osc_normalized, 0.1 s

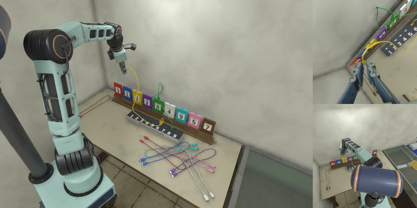R 497 326 359, 34 26 -90, -26 -89 -36, 11. Base. Camera -60 -457 865, 57 53 -62, 70 -72 3

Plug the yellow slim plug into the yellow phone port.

[0.076, -0.001, 0.016, -0.037, -0.072, 0.060, 1.00, 0.000, 0.000, 0.000]
